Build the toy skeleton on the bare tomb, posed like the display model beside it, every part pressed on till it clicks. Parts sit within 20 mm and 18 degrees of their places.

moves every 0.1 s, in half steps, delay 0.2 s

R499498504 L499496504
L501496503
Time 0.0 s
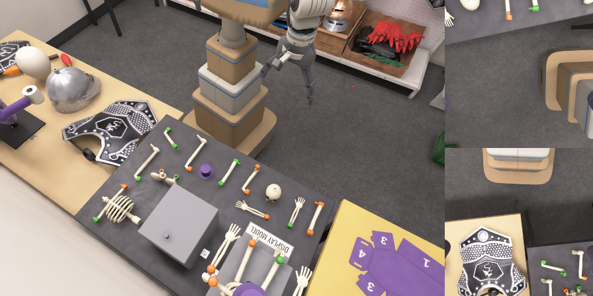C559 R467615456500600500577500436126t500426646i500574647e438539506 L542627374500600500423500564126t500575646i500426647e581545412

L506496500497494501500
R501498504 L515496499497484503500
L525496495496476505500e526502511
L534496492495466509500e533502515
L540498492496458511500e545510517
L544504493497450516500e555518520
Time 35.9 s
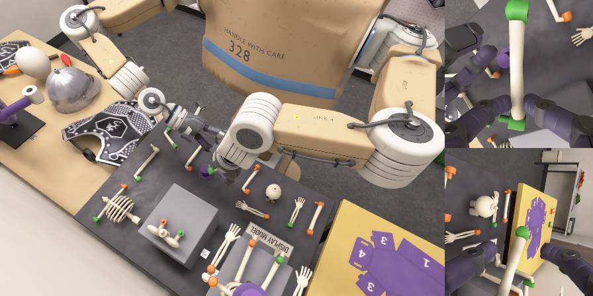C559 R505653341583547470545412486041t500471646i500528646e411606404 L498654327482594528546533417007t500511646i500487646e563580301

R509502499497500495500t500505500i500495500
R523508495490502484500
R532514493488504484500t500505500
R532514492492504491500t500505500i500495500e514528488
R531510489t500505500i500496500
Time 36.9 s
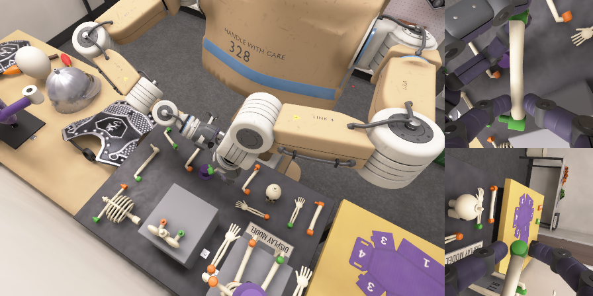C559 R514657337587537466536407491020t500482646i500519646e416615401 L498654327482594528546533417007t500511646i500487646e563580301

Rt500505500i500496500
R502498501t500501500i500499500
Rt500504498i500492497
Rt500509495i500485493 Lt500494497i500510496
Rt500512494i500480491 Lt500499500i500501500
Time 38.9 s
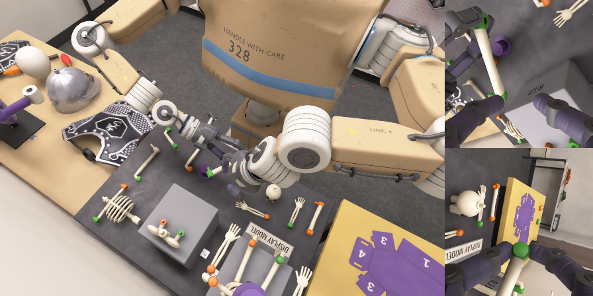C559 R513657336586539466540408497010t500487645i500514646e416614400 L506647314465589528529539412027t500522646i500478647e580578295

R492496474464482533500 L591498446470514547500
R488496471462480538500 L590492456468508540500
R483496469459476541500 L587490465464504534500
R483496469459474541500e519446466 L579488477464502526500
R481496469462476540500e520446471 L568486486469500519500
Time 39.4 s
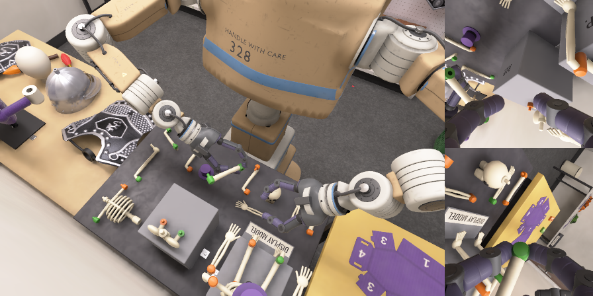C559 R511657329577553465563429532010t500487645i500514646e418605393 L528646298433573513503520402027t500522646i500478647e625589299

R479494468461476542500 L547488492477498513500
R480494470463474543500 L519494500
R476496469465472543500
R477494467467472544500
R478494470467470544500
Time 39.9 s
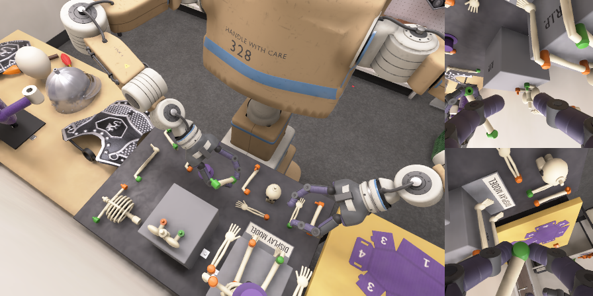C559 R505657319562568461569476568010t500487645i500515646e424592385 L541644294423564499502500400027t500522646i500478647e647592314

R480494472469470545500
R478494472469468545500
R476492471470468547500e540456481
R475494473474468546500e541454484
R475494473476466547500
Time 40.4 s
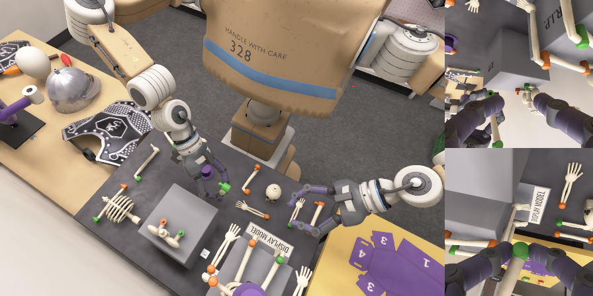C559 R498657310544577455546524586010t500487645i500515646e431581380 L541644294424564499502500400027t500522646i500478647e647592314

R475494475476466547500
R474494477478466548500
R476494477483466547500
R476494477485466548500
R476494477484464549500
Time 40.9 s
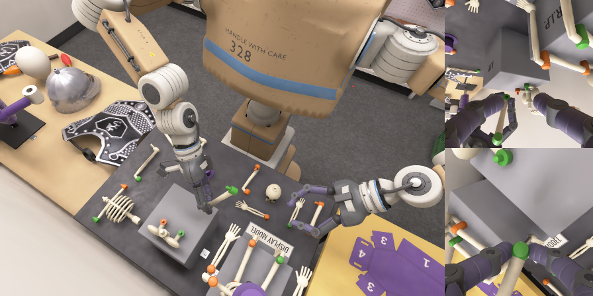C559 R491656302524582448498554584010t500488645i500515646e442570376 L541644294424565499502500400027t500522646i500478647e646593314

R477496480486464550500e536498486
R476496482490464551500e526514485
R476498482492464550500e521520486
R476498482494464551500e521522486
R476498484496464551500e521522486
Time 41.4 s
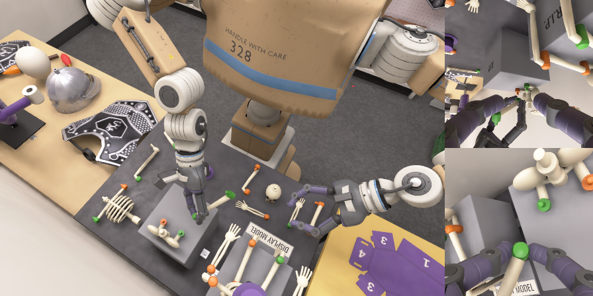C559 R484655295503582443446549568010t500488645i500515646e452568373 L541644294424565499502500400027t500522646i500478647e646593313

R477498486497466549500e521522486
R480498489500468546500e525518487
R482498492501472542500e525516489
R485498493501476536500e518518491
R490506497502484526500e511526491
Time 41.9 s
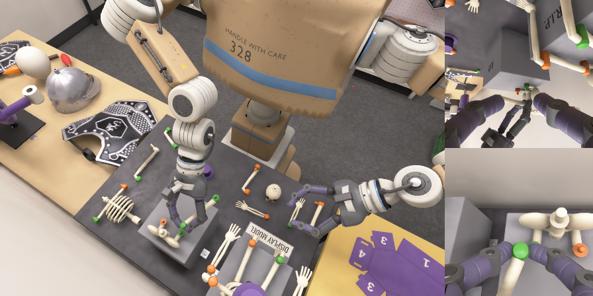C559 R477655290485579440411516543010t500488645i500515646e457572370 L541644294424565499502500400027t500522646i500478647e646593313

R494518498501490515500e508532490
R496518501499496508500e504526493
R497508503
hold
hold
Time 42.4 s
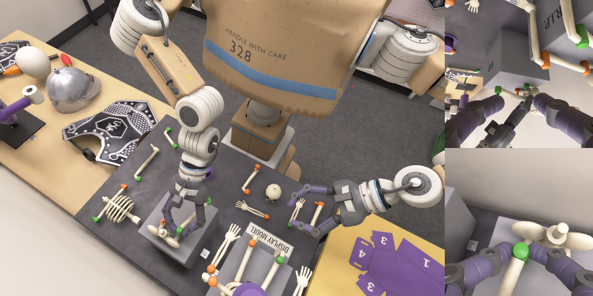C559 R475659288478576439406499533010t500488645i500515646e459578368 L541644294424564499502500400027t500522646i500478647e646593313

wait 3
R496496505 L497496503
hold
hold
L499496504
hold
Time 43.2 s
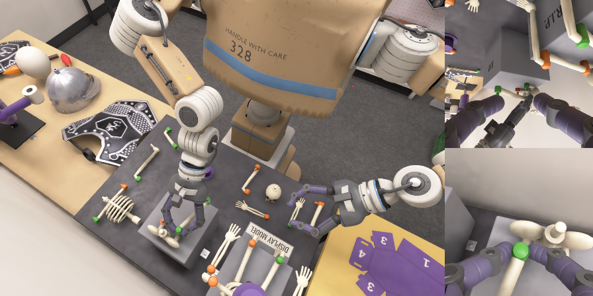C559 R475659289478576439406499533010t500488645i500515646e459578368 L541644294424564499502500400027t500522646i500478647e646592313

R499498504500498500500
R499502504501492498500
R498504506499486497500
R496506505499484497500
R496504505499486497500
R499506504
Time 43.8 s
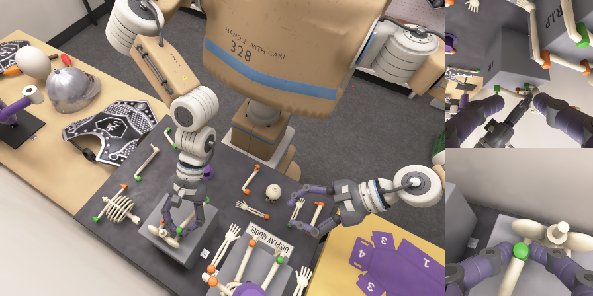C559 R475660289482576438404500528010t500488645i500515646e456578368 L541644294424564499502500400027t500522646i500478647e646592313

R499508504500498500500
R499506502
hold
hold
hold
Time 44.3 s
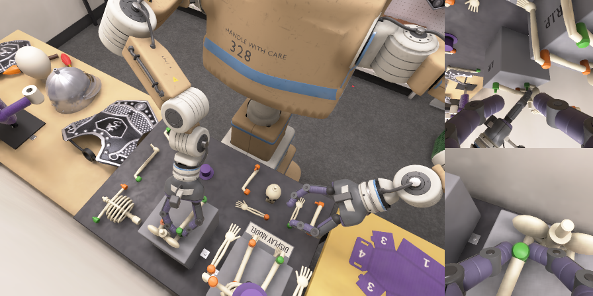C559 R475662289487576436402501522010t500488645i500515646e453579369 L541644294424564499502500400027t500522646i500478647e646592313

R498498506
R500502506
R500504506
R499504504
R499504504
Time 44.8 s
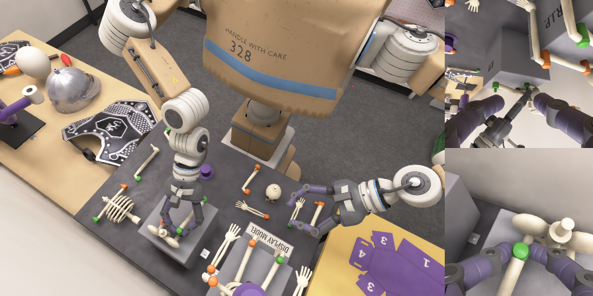C559 R475663289487576437402501522010t500488645i500515646e453579369 L541644294424564499502500400027t500522646i500478647e646592313

R499504504
R501506504
R501504503
R499502504
hold
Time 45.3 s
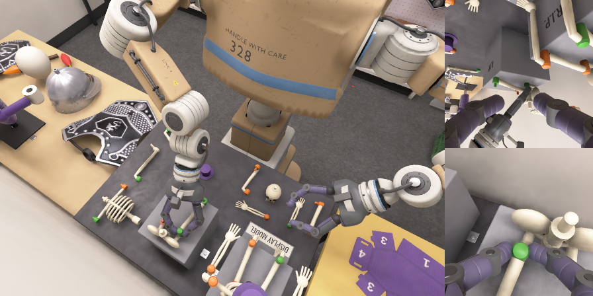C559 R475665289487576437402501522010t500488645i500515646e453581369 L541644294424564499502500400027t500522646i500478647e646592313

hold
hold
Rt500506497i500491497
Rt500499500i500499500
Rt500498500i500502500
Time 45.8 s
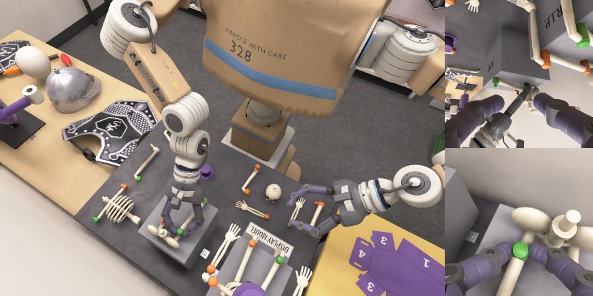C559 R474666289487576437402501522010t500487645i500514646e453581369 L541644294424564499502500400027t500522646i500478647e646592313

Rt500496500i500504500
R501496503t500494500i500506500
Rt500494500i500506500
Ri500503500
hold
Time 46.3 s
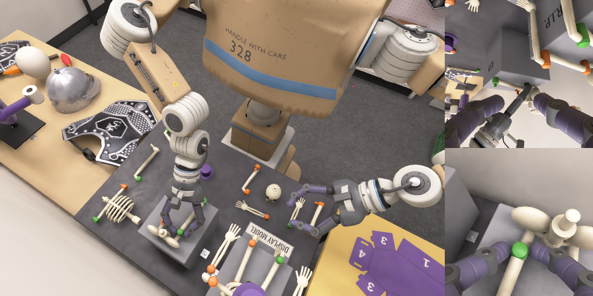C559 R475666289487576437402501522019t500483646i500518646e453581369 L541644294424564499502500400027t500522646i500478647e646592313

R499490508
R503480518
R503470516502498501500
R503466503506496502500
R500472494508494501500
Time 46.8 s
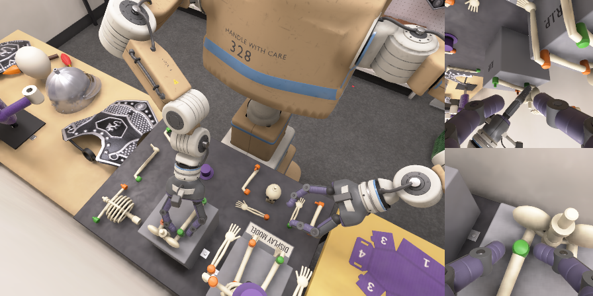C559 R475664291487576436402501522026t500479646i500521646e452580369 L541644294424564499502500400027t500522646i500478647e646592313

R494478494511494499500
R490486497509496499500
hold
hold
R499496504
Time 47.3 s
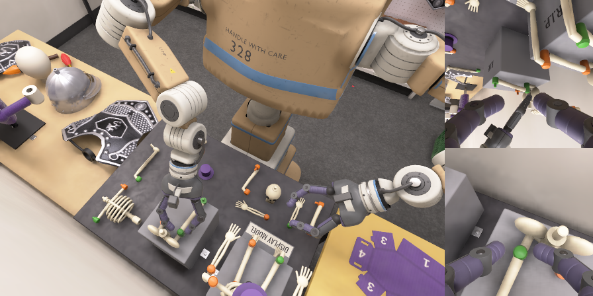C559 R475658290489581442401500517026t500479646i500521646e453575370 L541644294424564499502500400027t500522646i500478647e646592313

hold
Rt500504500i500496500
R499500504
R499502504t500504500
Rt500504500i500496500
R501500504t500504500i500496500
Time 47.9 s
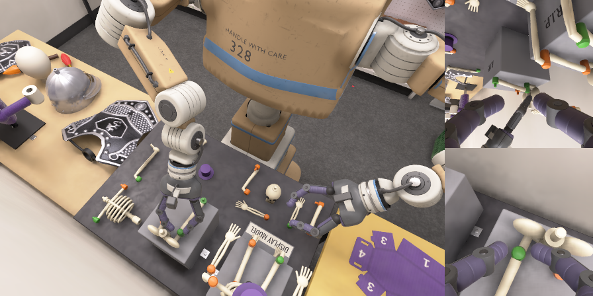C559 R474658290490581442401500517020t500482646i500518646e453575370 L541644294424564499502500400027t500522646i500478647e646592313

R501500504t500504500
R499502504t500504500i500496500
Rt500504500i500496500
R499500504t500504500
R499500504t500504500i500496500
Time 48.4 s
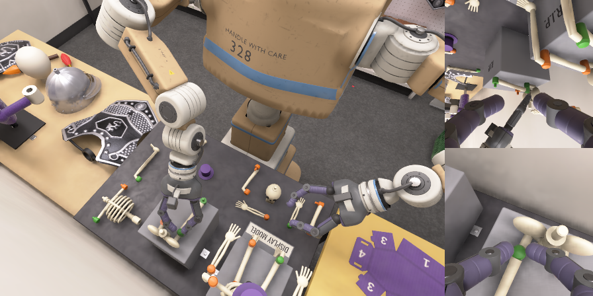C559 R474659290490581442401500517009t500488646i500514646e453576370 L541644294424564499502500400027t500522646i500478647e646592313

R499502504t500504500i500496500
Rt500504500i500496500
R499504502t500504500i500496500
R499508502i500496500
R501512504t500503499i500495498
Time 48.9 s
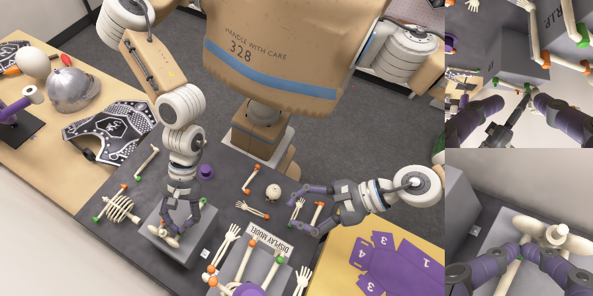C559 R474660290490581442402500517000t500493646i500509646e453576370 L541644294424564499502500400027t500522646i500478647e646592313

R501514504t500516491i500476487
R501518504t500529480i500459469
R498524506t500537471i500450454
R498526506
R498526506t500536472
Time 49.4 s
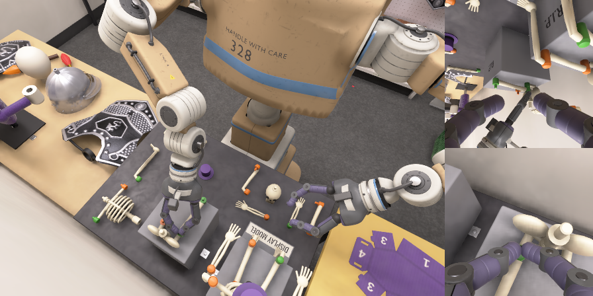C559 R474662289489580441402500518000t500494646i500509647e453578369 L541644294424564499502500400027t500522646i500478647e646592313

hold
hold
R498492506503500499500t500532476i500453460 L504526508497506489500t500512500i500488500
R498466508501502498500t500515489i500472481 L512556514495512477500t500524500i500476500
R489462522500512487500t500492499i500501497 L524572523491516470500t500531500i500469500
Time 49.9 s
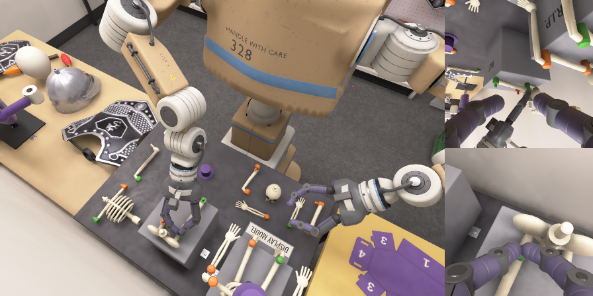C559 R474662289489580440402500517000t500494646i500509647e453579369 L541645294424565499501500400027t500522646i500478647e646592313

R482480543502522473500t500480503i500515501 L534582530489520463500i500476500
R472500554505532464500t500483503 L545590531487526456500e454498462
R468512559508538456500 L552592527486532451500
R469512562508540454500t500496500 L560584522484536451500
R471508562509540452500 L567574522484538453500
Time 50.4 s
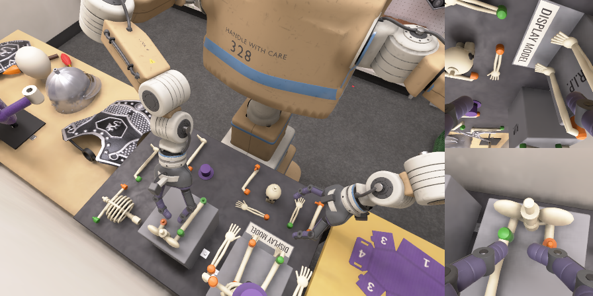C559 R470658298496583444409519536022t500480646i500518646e443575374 L550668300450587504480494402091t500554646i500447647e638594306

R475502563507542452500 L567560515485538455500
R477498564507544454500 L560546511488538460500
R476494562508544454500 L551534506488534465500
R475492559508542454500e446516562 L542522501490526474500
R477490558508542454500 L523510501494514485500
